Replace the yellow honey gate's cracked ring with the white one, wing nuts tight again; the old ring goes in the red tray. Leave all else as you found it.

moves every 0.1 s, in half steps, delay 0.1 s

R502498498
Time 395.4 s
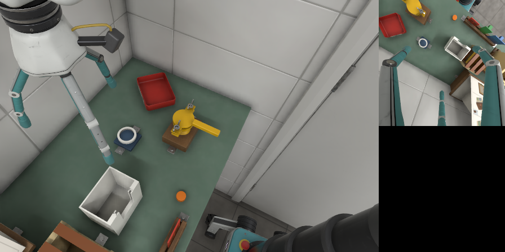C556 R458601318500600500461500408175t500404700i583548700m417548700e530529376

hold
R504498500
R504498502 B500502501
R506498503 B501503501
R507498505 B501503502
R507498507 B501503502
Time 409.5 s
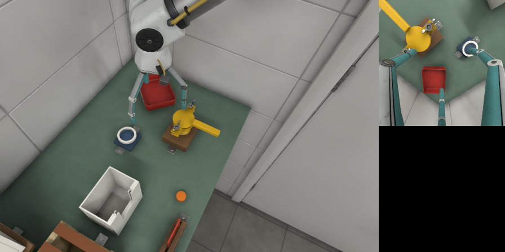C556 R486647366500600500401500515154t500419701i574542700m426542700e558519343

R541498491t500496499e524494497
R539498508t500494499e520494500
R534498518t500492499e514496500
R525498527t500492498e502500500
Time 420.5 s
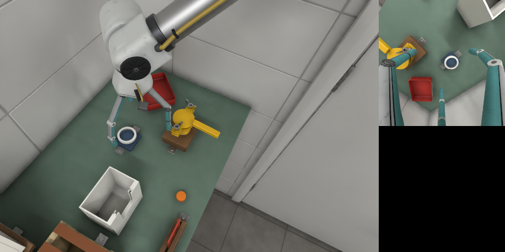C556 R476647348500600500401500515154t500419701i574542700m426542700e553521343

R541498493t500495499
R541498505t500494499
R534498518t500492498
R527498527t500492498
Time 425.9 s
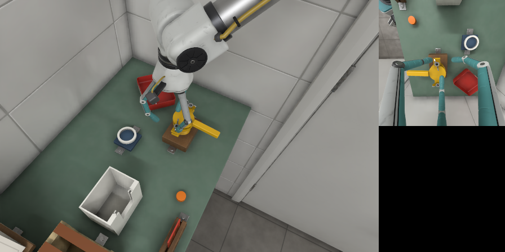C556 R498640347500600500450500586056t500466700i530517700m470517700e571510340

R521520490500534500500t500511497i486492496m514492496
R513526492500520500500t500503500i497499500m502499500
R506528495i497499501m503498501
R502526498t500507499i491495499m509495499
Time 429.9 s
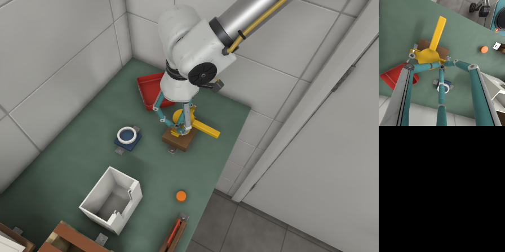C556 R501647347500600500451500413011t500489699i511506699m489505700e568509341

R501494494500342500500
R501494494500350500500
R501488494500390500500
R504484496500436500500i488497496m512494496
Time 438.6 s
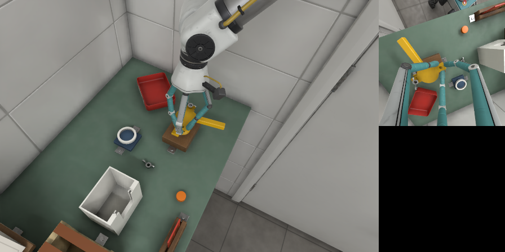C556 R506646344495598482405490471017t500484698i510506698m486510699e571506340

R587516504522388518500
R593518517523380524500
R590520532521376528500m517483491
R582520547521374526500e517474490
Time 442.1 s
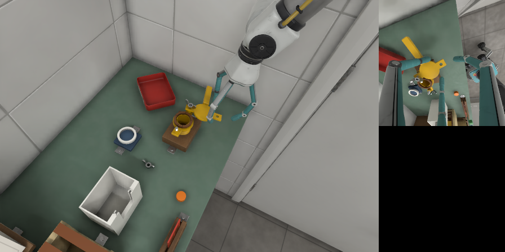C556 R532648360485599493528497404069t500459699i536521699m464520699e580496335

R396456474505516487500
R380478472507516487500
R384496473505516487500
R407514479505512489500
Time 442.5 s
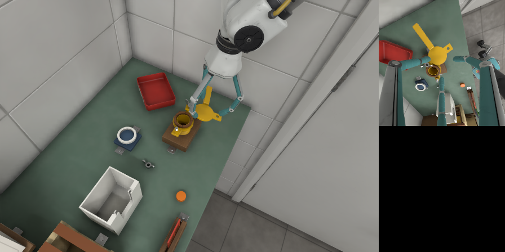C556 R519640357491600496520498402069t500459699i536521699m464520699e577494335

R434532484505510491500
R463550490505506491500
R483556494
R496550498503502494500
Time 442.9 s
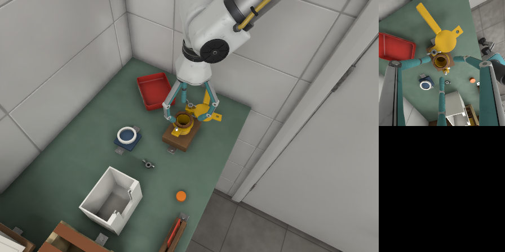C556 R507644355497600499514499401069t500459699i536521699m464520699e569502339

R502538502
hold
hold
hold
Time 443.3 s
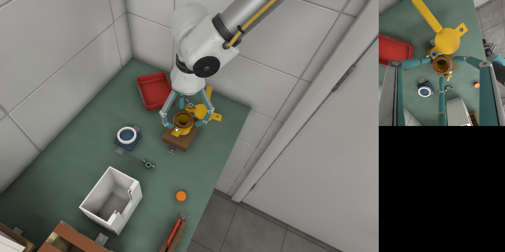C556 R506651356500600500513500401069t500459699i536521699m464520699e565507341

hold
Rt500501500i499500500m501500500
Rt500505500i496498500m504498500
hold
Rt500505500i496497500m504498500
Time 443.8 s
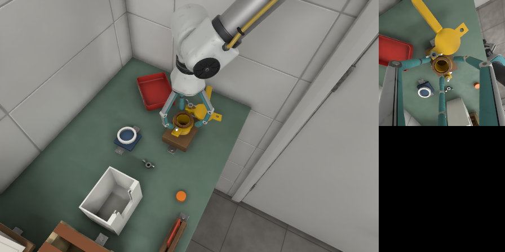C556 R506651356500600500513500401067t500460699i535520699m465520699e565508341

Rt500504500i496498500m504498500
Rt500504500i496498500m504498500
Rt500504500i496498500m504497500
Rt500504500i496498500m504497500
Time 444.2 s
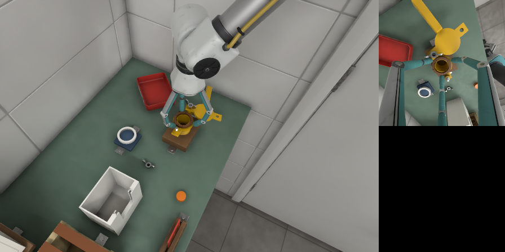C556 R506651356500600500513500401055t500466699i530517699m470517699e565508341

Rt500504500i496497500m504498500
Rt500500501i500499500m501500500
Rt500504499i495497498m506497498
Rt500508498i489494497m512494497
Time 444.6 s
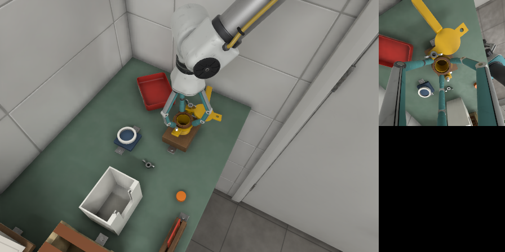C556 R506651356500600500513500401051t500468700i528516700m472516700e565508341

Rt500512497i486492496m515492496
R500488496
R499474494i487492497
R499458492e516490496
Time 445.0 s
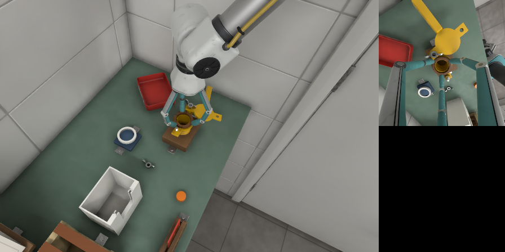C556 R506651356500600500513500401048t500470699i526516699m473515699e565507341

R499448492
R501450494
R502460496
R502472498
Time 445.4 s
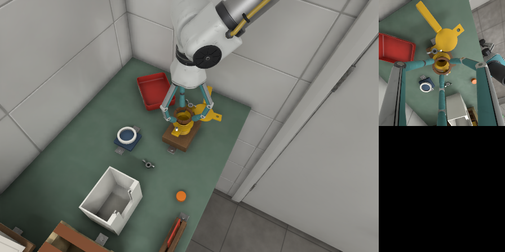C556 R506644355500600500513500401048t500470699i526516699m473515699e568504340

hold
hold
hold
hold
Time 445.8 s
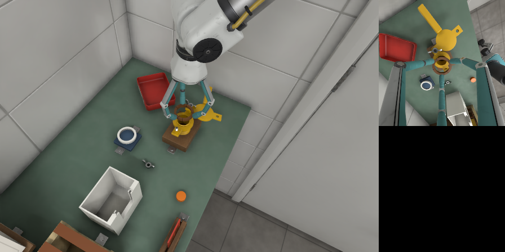C556 R506641355500600500513500401048t500470699i526516699m473515699e570502339

R493494511500502500500
R485492528500504500500
R470492556500510500500
R459494583500516500500
R446494609500520500500
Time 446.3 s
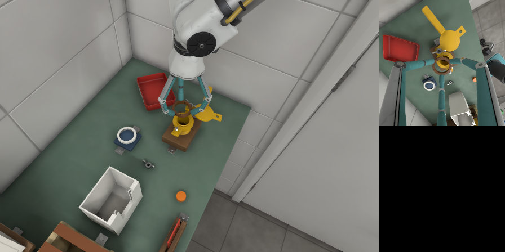C556 R504641359500600500511500401048t500470699i526516699m473515699e569504340

R440496624500524500500
R435504630502524500500
R436514626502524500500
R446536607502522500500
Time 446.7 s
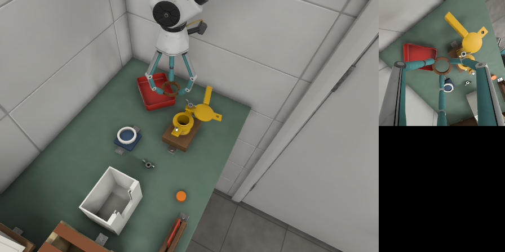C556 R495641378500600500499500400048t500470699i526516699m473515699e561512342

R457552583502520500500
R474564555502518500500
R486564532502514500500
R496552515502510500500
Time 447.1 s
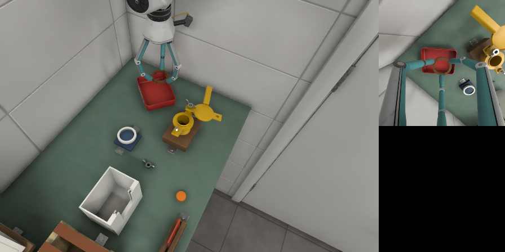C556 R487648394500600499488499401048t500470699i526516699m473515699e548525343

R498538504502508502500
hold
R502508498
hold
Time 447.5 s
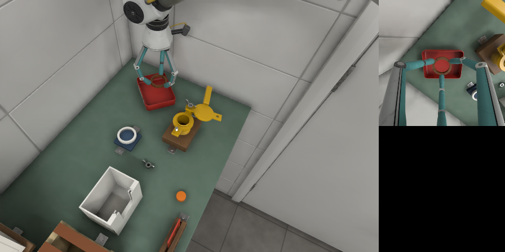C556 R486656396500600500483500401048t500470699i526516699m473515699e543530342

hold
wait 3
R504494496
hold
hold
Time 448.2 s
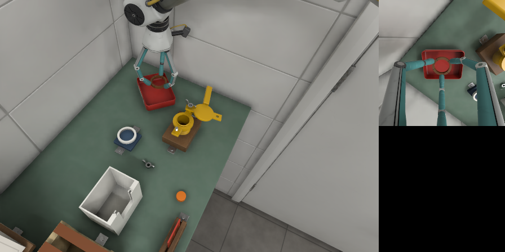C556 R486656396500600500483500402048t500470699i526516699m473515699e543530342

hold
R503512492500498500500
R503528488
R501544488
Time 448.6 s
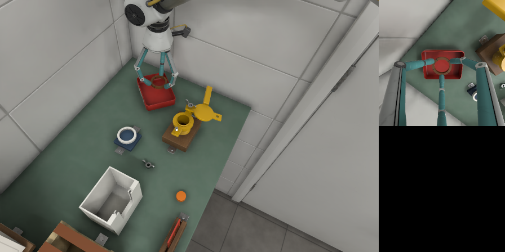C556 R487657396500600500483500401048t500470699i526516699m473515699e543530342

R501550492
R502544496
R504534496
hold
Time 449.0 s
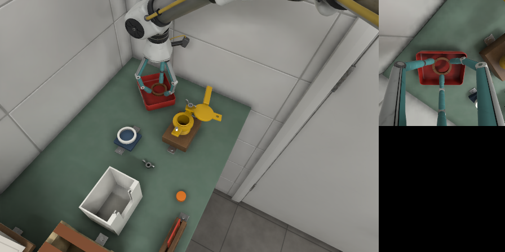C556 R486665395500600500483500401048t500470699i526516699m473515699e540535341

hold
hold
hold
Rt500507499i490494498m511495498
R502496496t500502499i497498499m504498499
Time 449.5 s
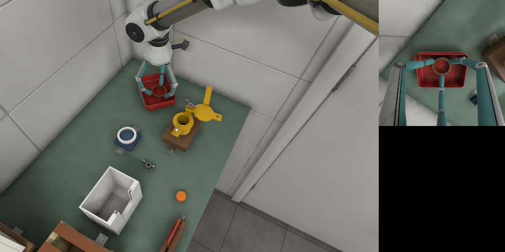C556 R486667395500600500483500401048t500470699i526516699m473515699e538537341

Rt500499500i501500500m499500500
Rt500499500i501501500m499500500
Rt500498500i501501500m498501500
Rt500498500i502501500m498501500
Rt500497500i502501500m497501500
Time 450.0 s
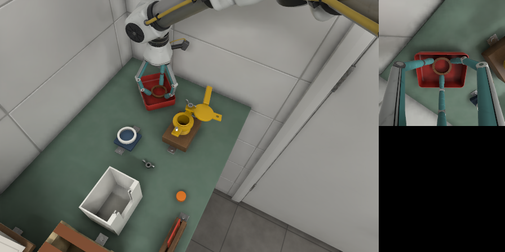C556 R486667395500600500483500401052t500468699i528517699m471516699e538537341

Ri502501500m498501500
R502492496t500498500i502501500m499501500
R502476496
R502452496500498500500
